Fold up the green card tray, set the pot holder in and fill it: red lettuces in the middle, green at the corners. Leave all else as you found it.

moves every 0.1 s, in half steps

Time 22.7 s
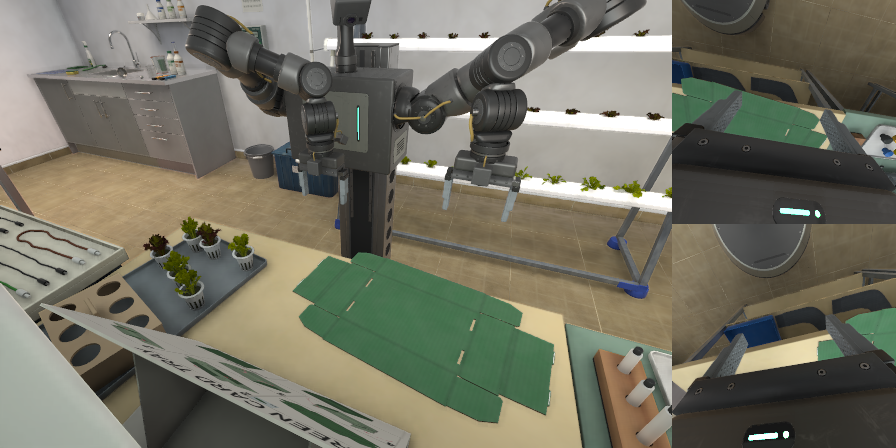C535 R487605443500600500588500452110e432508453 L571593397499600500588501452110e621499426

hold
R500496500 L500496500
R500488500e500490500 L500488500e500490500
R500478500e500478500 L500478500e500478500
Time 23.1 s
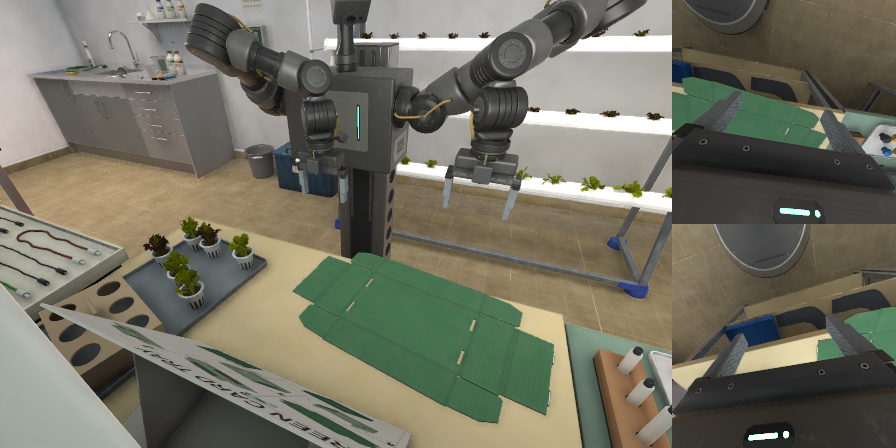C535 R487603443500600500588500452110e432507453 L571591397499600501588501452110e621498426

R500468500e500466500 L498468501e499466498
R499458503e500458500 L499458503e500458500
R499448503e499452503 L501448502e500452504
R500448500e499452503 L500446500e500452506
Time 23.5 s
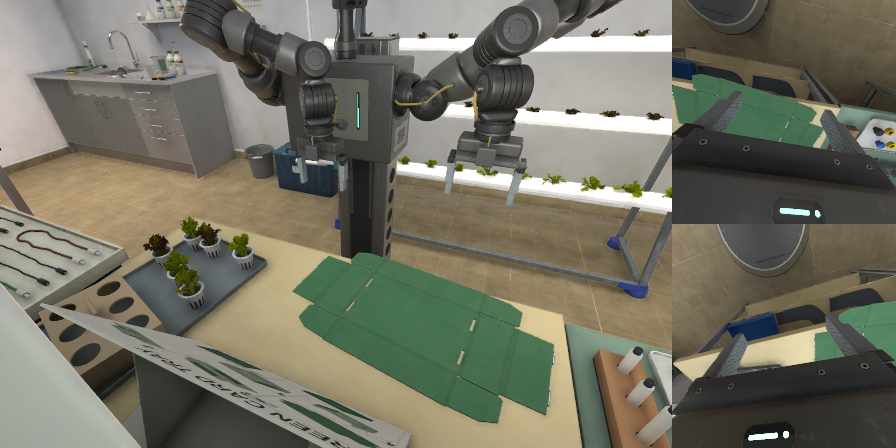C535 R487594443500600500588500452110e432498454 L571582398499600500588501452110e621489426

R500454500e501456502 L500452500e499456503
R500458500e500458500 L500458500e500458500
R500458500e500458500 L500460500e500458500
R500460500e500460500 L500460500e499460498
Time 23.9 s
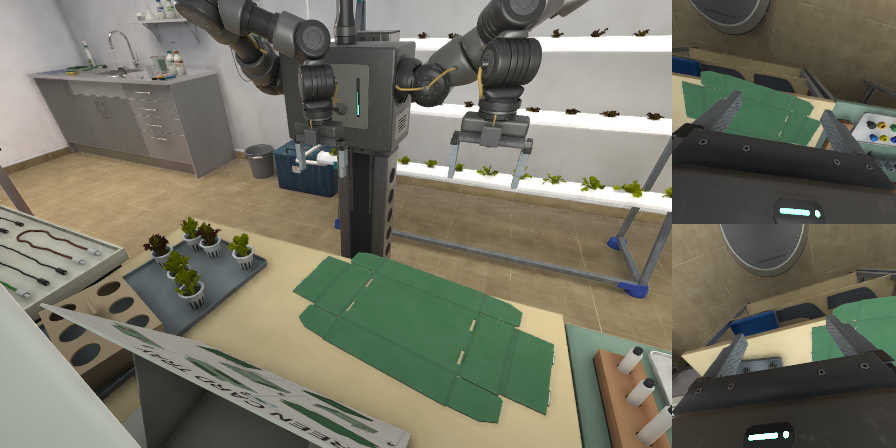C535 R487584443500600500588500452110e432489454 L571573397499600500588501452110e621480427

R498460501e500458500 L500458500e500460500
R498460501e500460500 L498460501e499460498
R500458500e500458500 L498458501e500458500
R500460500e502460499 L501460502e500460500
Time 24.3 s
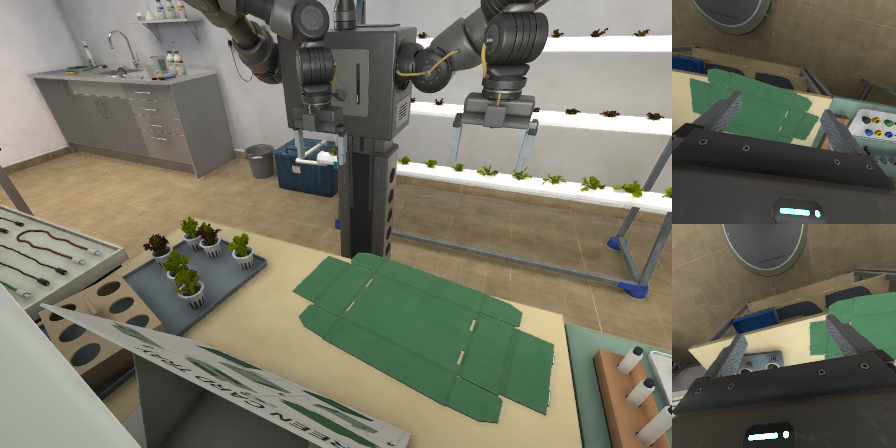C535 R487576443500600500588500452110e432480454 L571564397499600500588501452110e621472427

R500458500e500458500 L500458500e500458500
R501458502e500458500 L500458500e500458500
R501458502e500458500 L500458500e500458500
R500458500e500460500 L501460502e500460500
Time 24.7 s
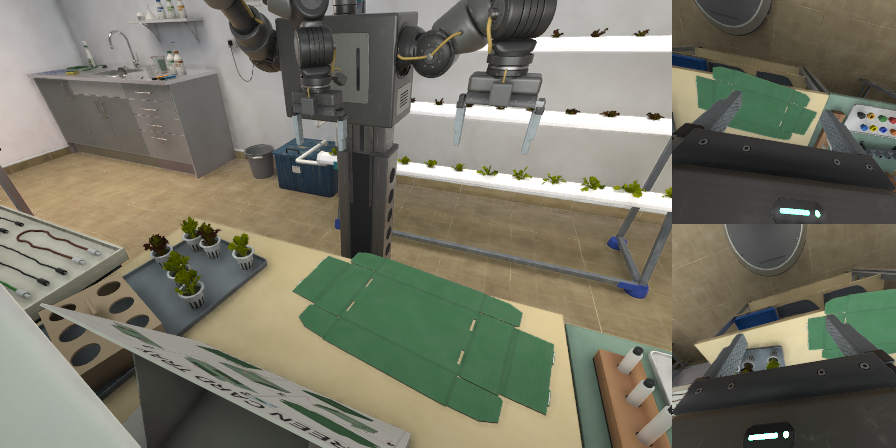C535 R487567443500600500588500452110e432471454 L571555397499600500588501452110e621463427

R500462500e499462498 L500462500e499462498
R500462500e499460498 L500460500e499460498
R498458501e500458500 L498458501e500458500
R498458501e500458500 L498458501e500458500
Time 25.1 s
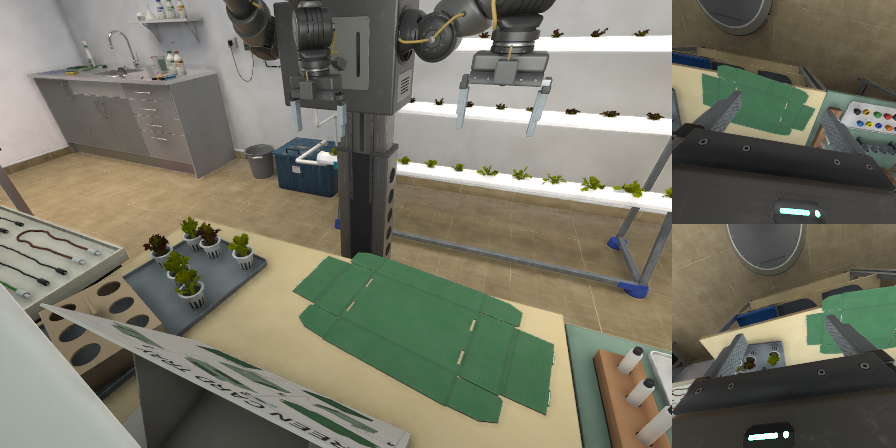C535 R487558443500600500588500452110e432463454 L571547397499600501588501452110e621454427

R500462500e501460497 L500462500e501460497
R500472500e502466495 L500470500e501464491
R500482500e502478495 L500482500e501478493
hold
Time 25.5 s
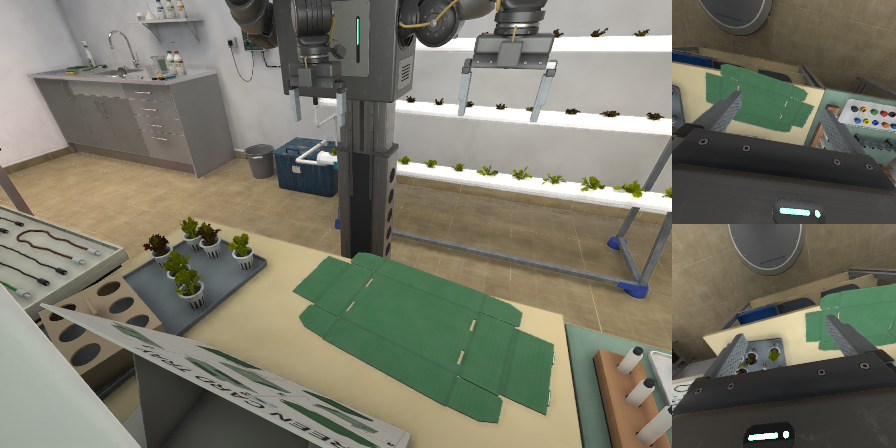C535 R487553443500600500588500452110e432456453 L571541397499600501588501452110e621447425

hold
hold
hold
hold
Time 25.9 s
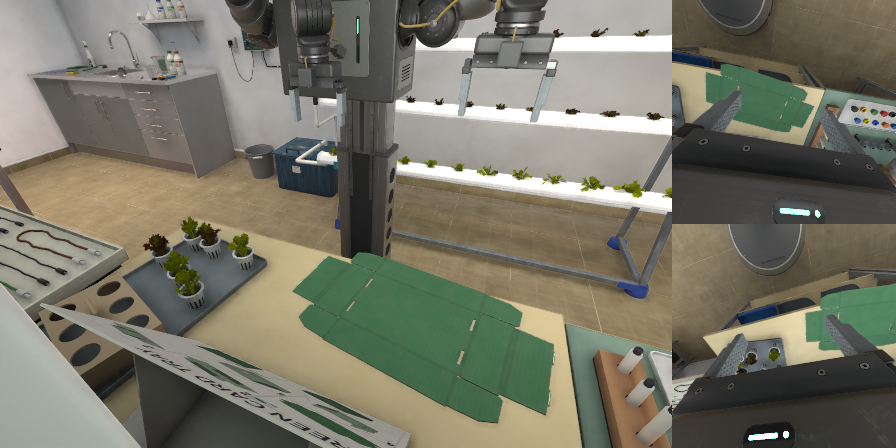C535 R487553443500600500588500452110e432456453 L571541397499600500588501452110e621447425

hold
L500500500
L504502499501500502500
L506506500500498504500
L510508498499498509500e527520513
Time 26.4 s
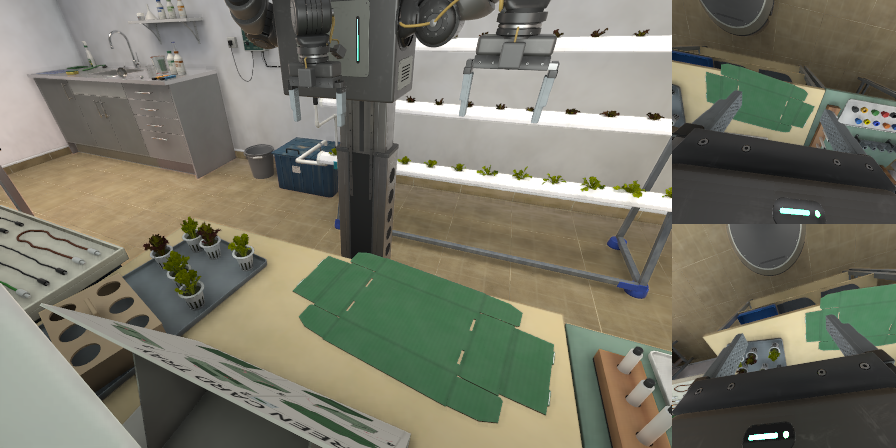C535 R487553443500600500588500452110e432456453 L571542397498600500588502453110e623449426

L513514499500498511500e532526515
L514518497501498513500e538536513
L512524497501500514500e544548513
L509530496500500517500e546556514
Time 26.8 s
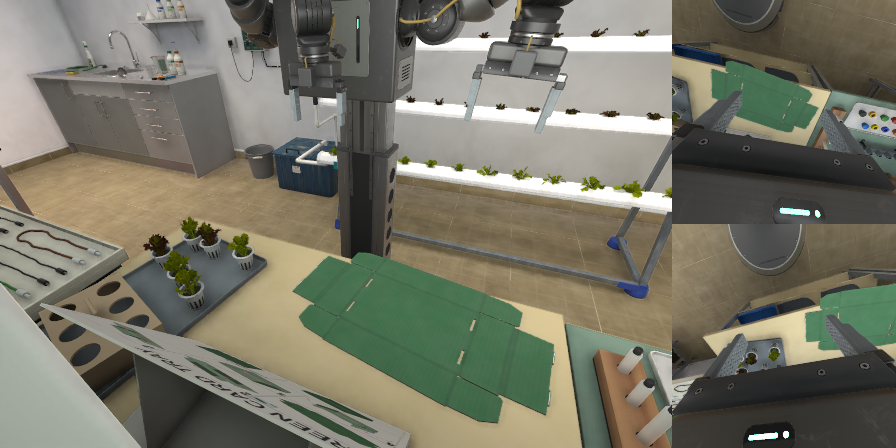C535 R487553443500600500588500452110e432456453 L574546397489599501588511454110e631456429

L506536498501502519500
L499542498502504521500
L489550500503506523500e541586501
L479554502503510523500e535594495
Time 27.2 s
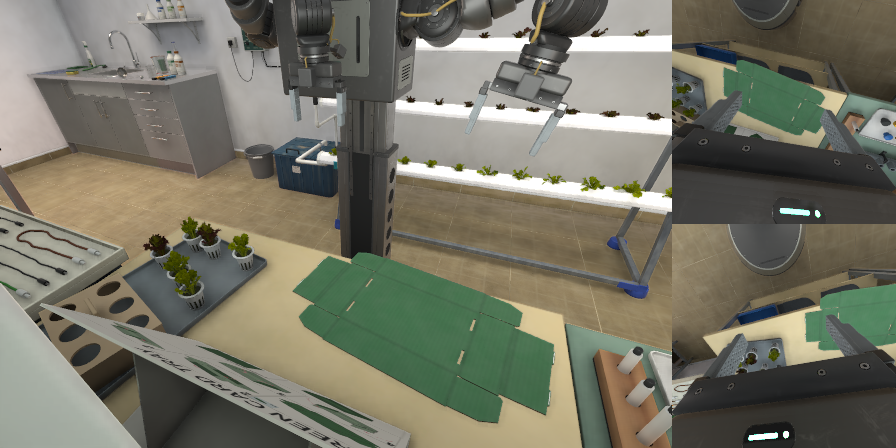C535 R487553443500600500588500452110e432456453 L574555396473596503584525452110e641472430

L467558503503514525500e525598488
L454562503503518525500e514604477
L441562504501524523500e504604468
L428562507498528522500e489602457
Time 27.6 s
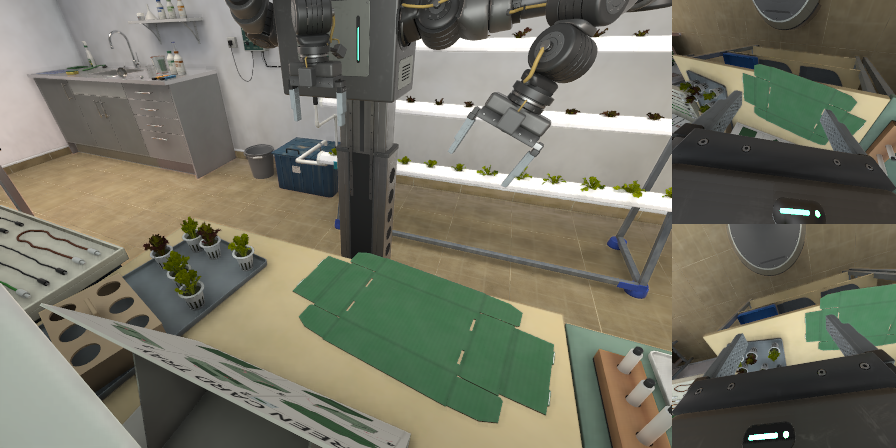C535 R487553443500600500588500452110e432456453 L565568397457590510571540442110e644493426

L418560509497532520500
Re500500500 L410554512497536519500e460586438
L406550514495540515500e447576431
L403542515490546513500e433558423
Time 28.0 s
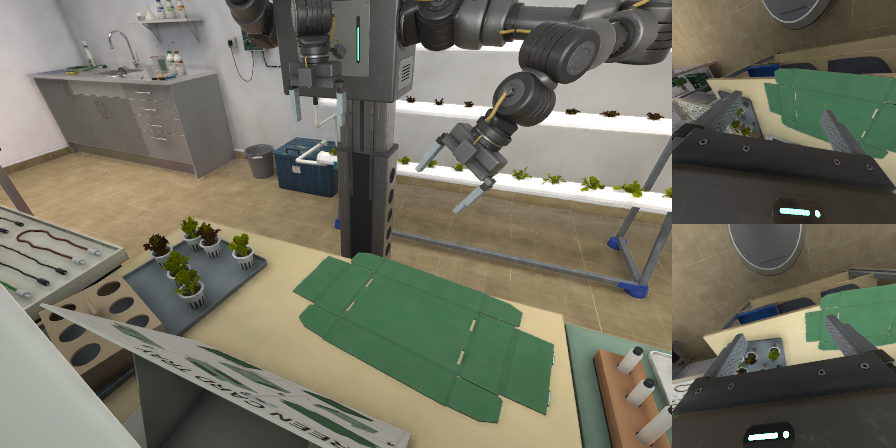C535 R487553443500600500588500452110e432456453 L546580399449584520547547425110e636512413

L407536516488548509500e424542423
L412532516485550506500e415528422
L422528514484550502500e412506425
L433524510480550499500e407494429
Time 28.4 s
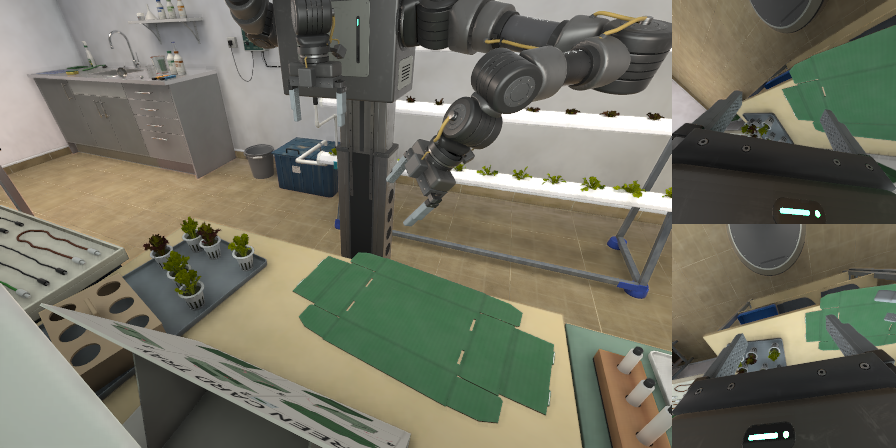C535 R487553443500600500588500452110e432456453 L528587402454584530514540409110e618518397

L445520503479550496500e405478435
L457518496475548493500e405462441
L469514487474546489500e409452450
L479508480473544487500e413446460
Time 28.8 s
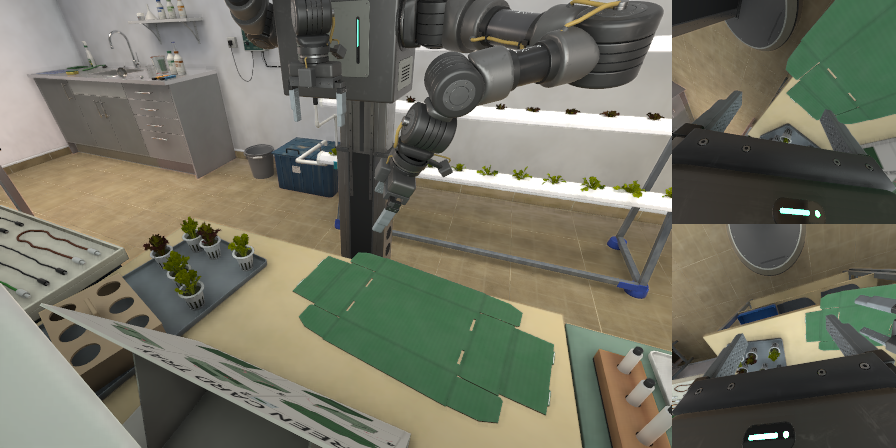C535 R487553443500600500588500452110e432456453 L518591401469591528482524405110e599511384

Re500498500 L489504472473542485500e418442468
L497502467474536484500e426438476
L504498462474532484500e431438484
L507492458477528486500e442442491
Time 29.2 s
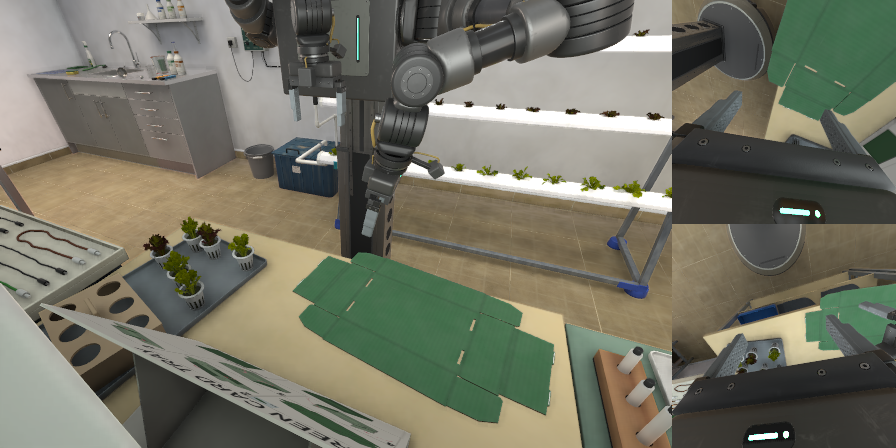C535 R487553443500600500588500452110e432455453 L517591394486598517458509410110e583499379

L510490460479526485500e448448495
L509488462481520486500e458452497
L508488467485516489500e466460501
L509490473488512492500e473470502
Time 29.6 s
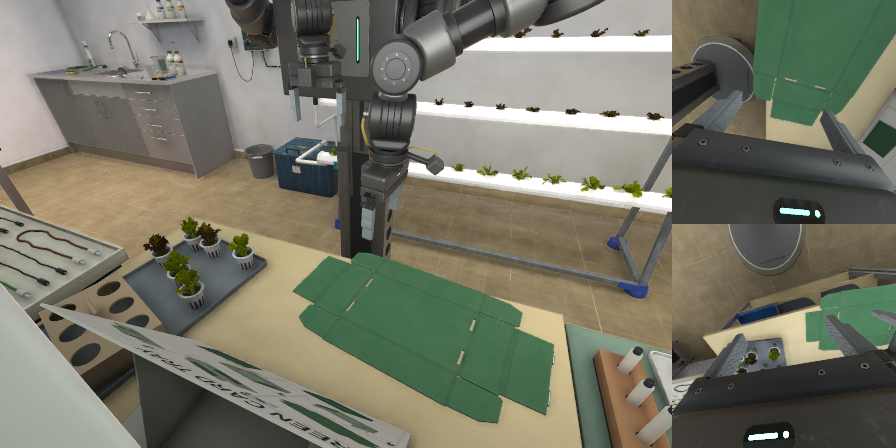C535 R487553443500600500588500452110e432456453 L519589386497600505444502417110e574489379

L507492480491508493500e481476501
L504494490494504496500
L501498497497502499500
hold
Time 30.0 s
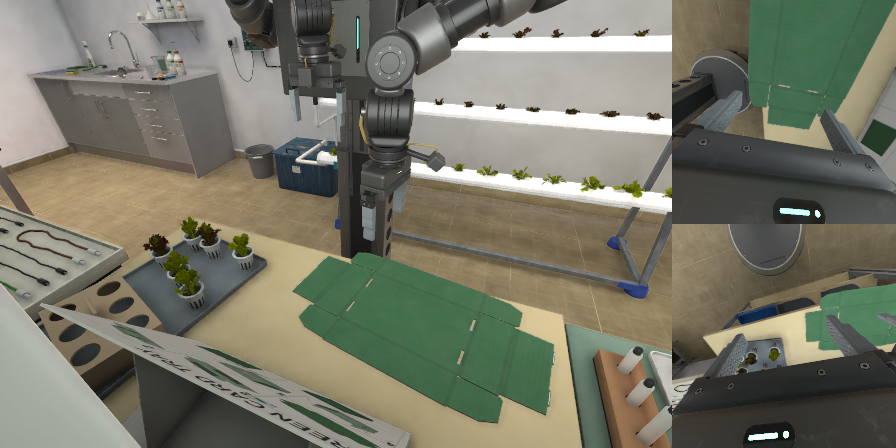C535 R487553443500600500588500452110e432456453 L520588383500600500441500419110e571486379

hold
B500500502
B499500510
B497500521
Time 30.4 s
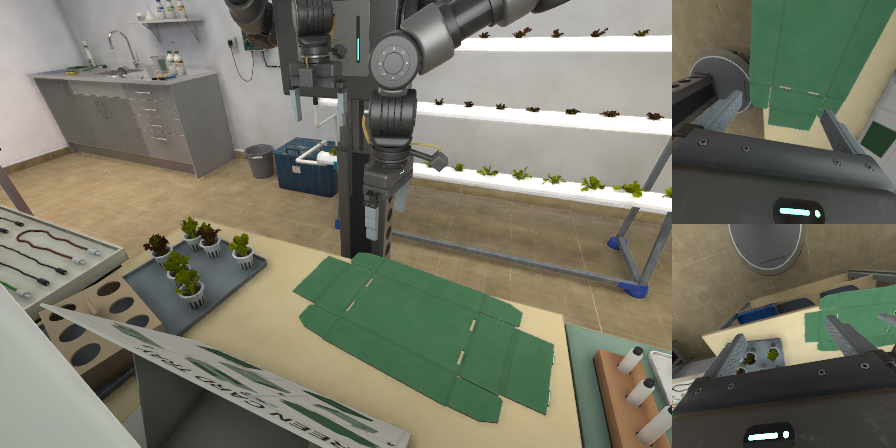C535 R488553442500600500589500454110e433456452 L522588384500600500442500418110e573486380

L504500500 B495500532
B494500542
R505498502 B493500552
B492500560
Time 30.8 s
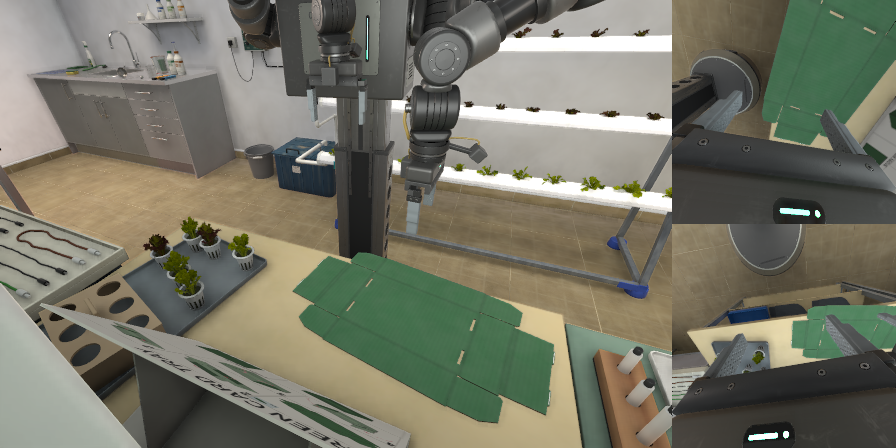C535 R501553443500600500594500466110e443455445 L542588389500600500454500411110e590486390

L501498502 B490499566
L501498502 B490499572
B489499576
B489499578
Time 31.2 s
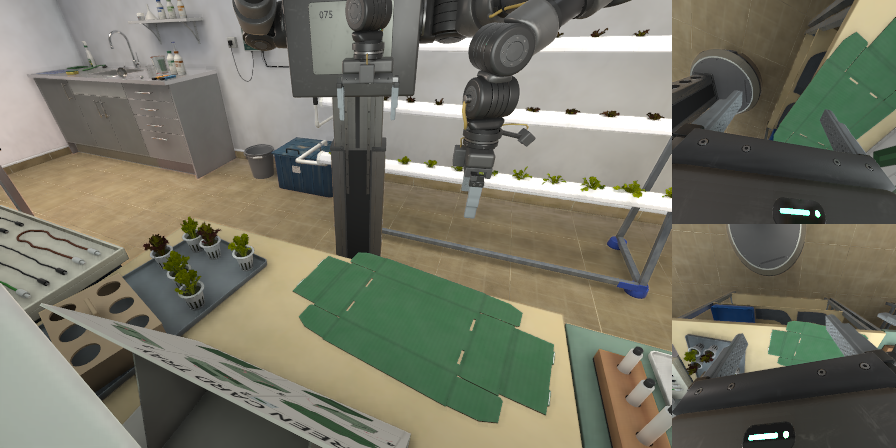C535 R519553446500600500599500488110e461455436 L572588403500600500475500403110e618486414

R501500502 B489499579
B489499578
B489499576
B490499572
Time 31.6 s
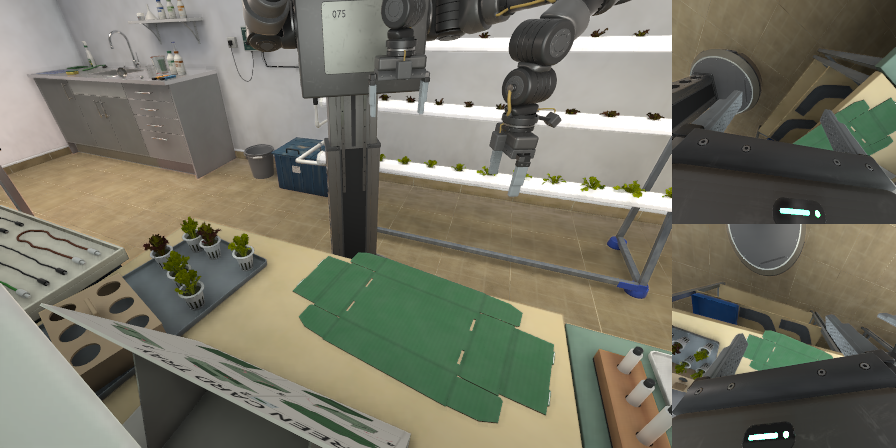C535 R538553454500600500599500512110e484455431 L599588424500600500498500400110e641486446

B490499568
B491499560
B493500552
B494500543
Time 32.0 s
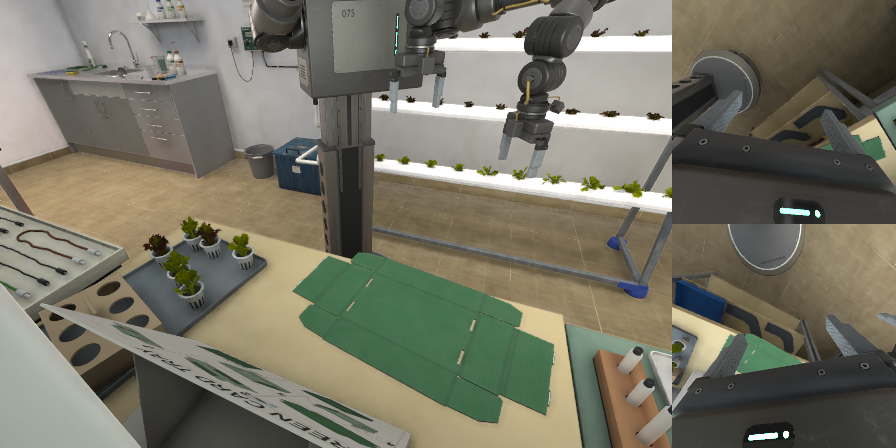C535 R550553463500600500596500529110e502455431 L615588445500600500516500401110e654486475

L497500497 B495500533
R497500497 L497500497 B497500523
B499500513
L499500496 B503500505
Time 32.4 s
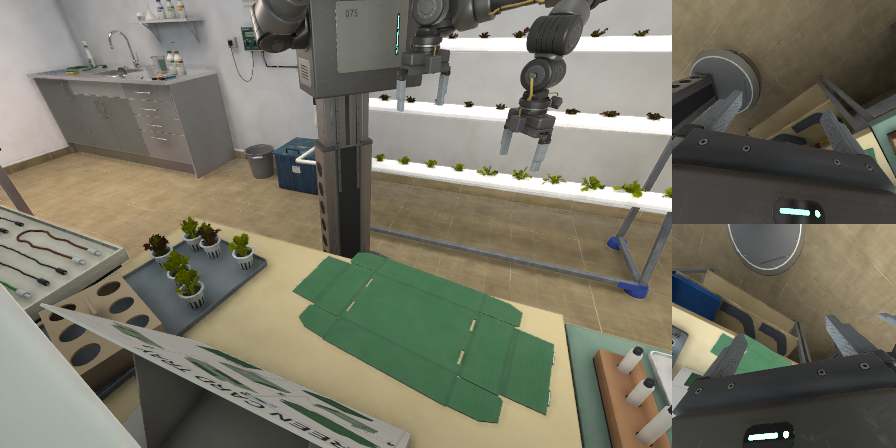C535 R554553466500600500594500535110e510455432 L620588452500600500522500402110e657486487

B512500505
B524500510
B537500517
B547501522
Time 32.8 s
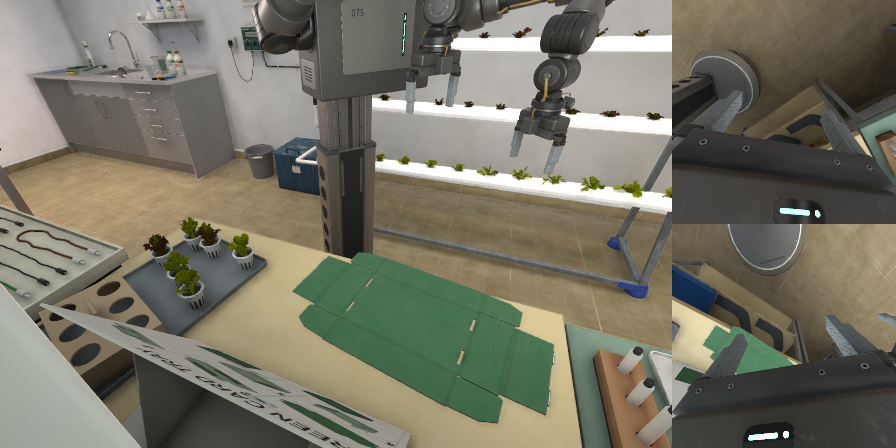C535 R560553457500600500593500538110e516455423 L626587444500600499525499403110e662486482

B555501526
B561501527
L501500502 B564501527
B563502528
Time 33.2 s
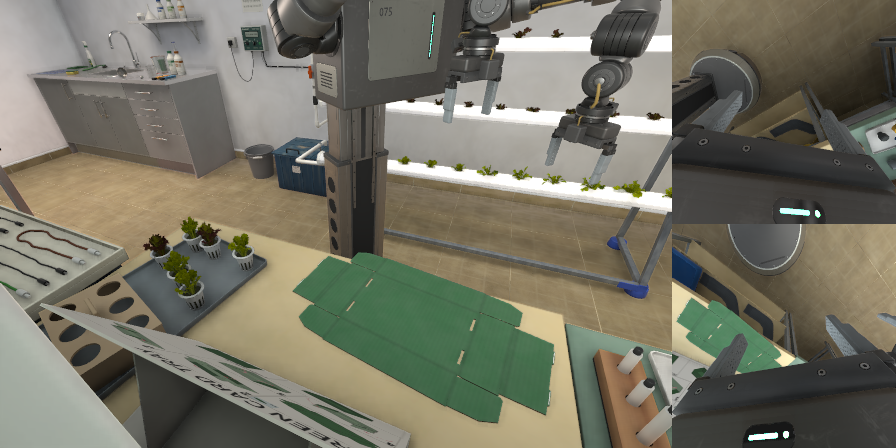C535 R576553436500600500589500545110e534455399 L644588429500600500533500405110e675486470

B559501527
B554501523
B545501519
B535501516
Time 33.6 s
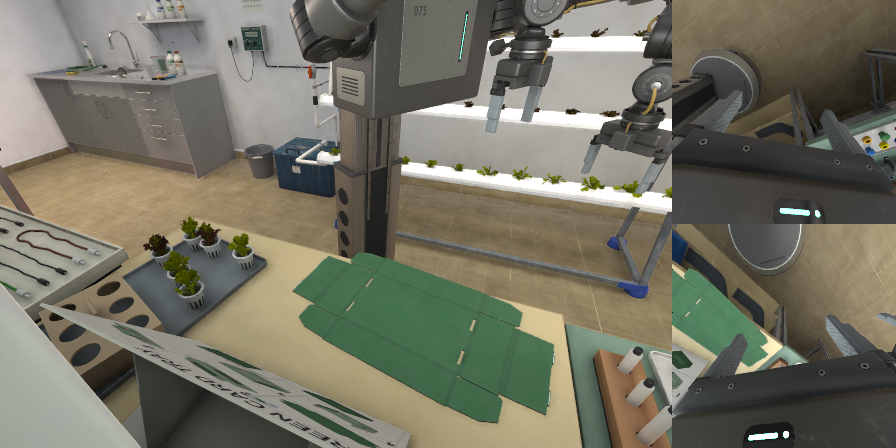C535 R592553419500600500586500551110e553455379 L660588417500600500539500408110e688486460

R495498504 L494496502 B523500510
B510500503
B502500495
B499500484
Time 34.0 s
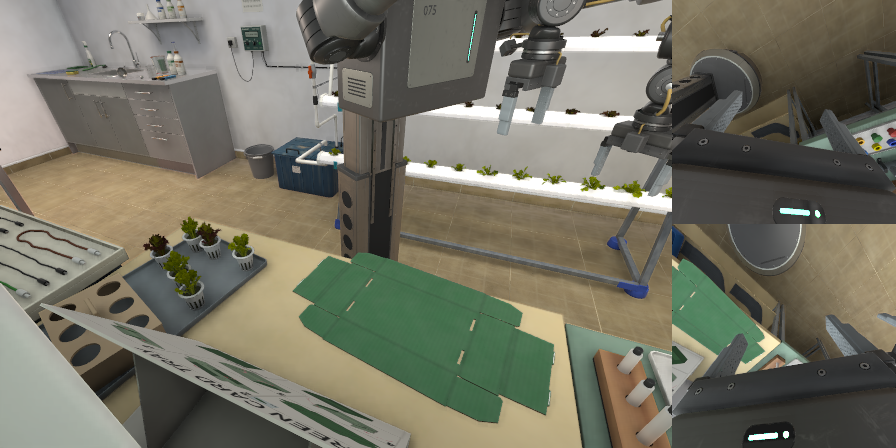C535 R594553416500600500586500551110e557456374 L662588414500600500539500408110e692486457

B499500472
B500500460
L500502494 B500500451
R498500494 L498502494 B500500442
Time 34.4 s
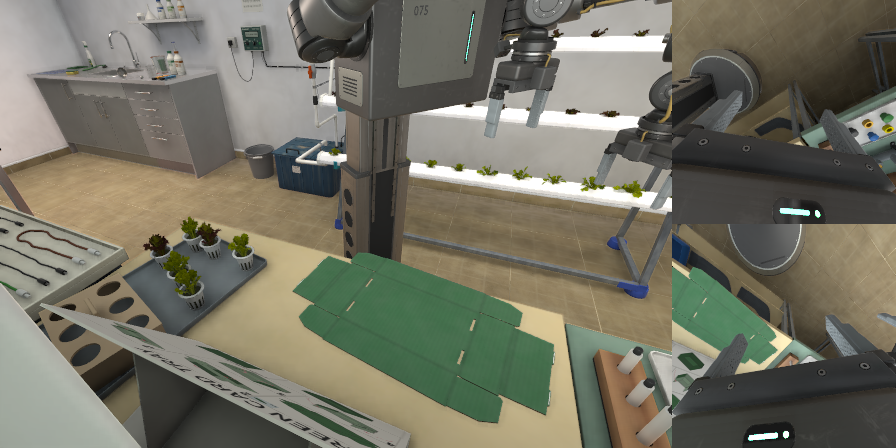C535 R586553410500600500592500540110e546455373 L653588399500600500528500404110e689486441

B500500435
B500500429
B500500426
L499498498 B500500423
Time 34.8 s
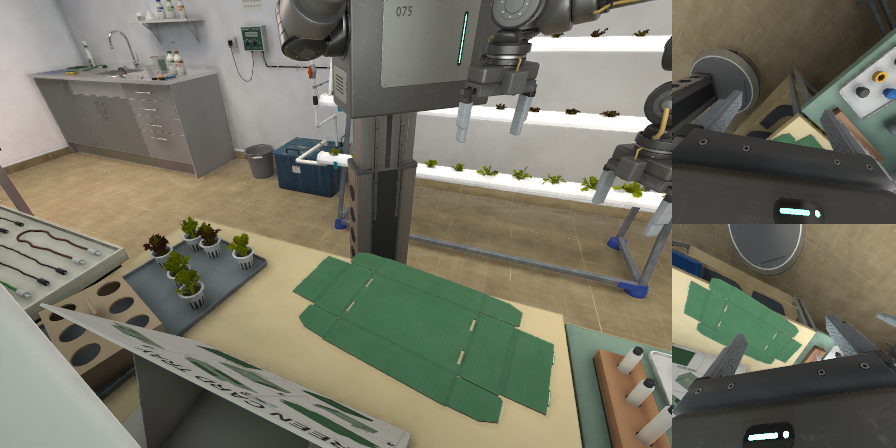C535 R570553402500600500598500520110e524455375 L633588377500600500506500400110e678486411

B500500422
B500500424
L499500503500502500500 B500500426
B500500432
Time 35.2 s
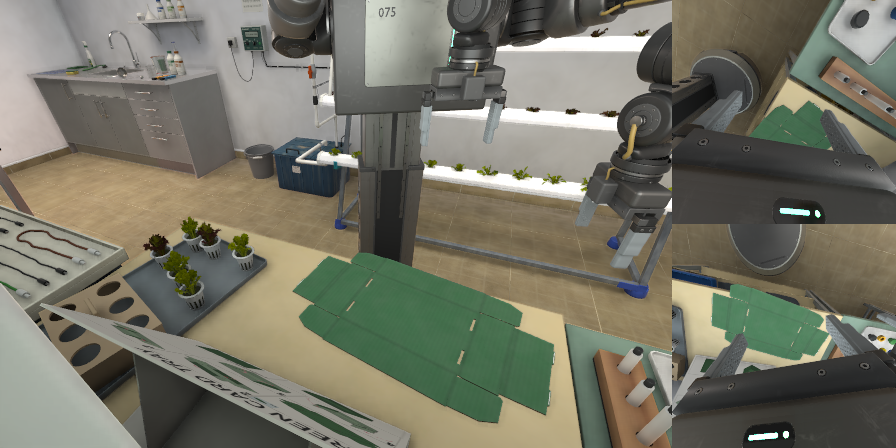C535 R552553398500600500600500497110e501455381 L608588359500600500482500402110e659486381

L501500502500500500500 B500500439
B500500446
L503500501 B500500455
B500500465
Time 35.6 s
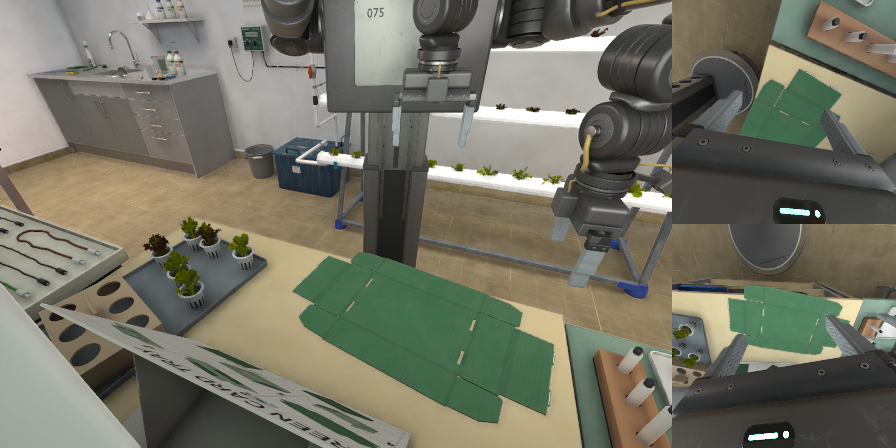C535 R540553397500600500598500481110e486455390 L589588350500600500467500405110e641486363

B500500477
R503500501 L503498501 B499500488
L505500502
L505500502
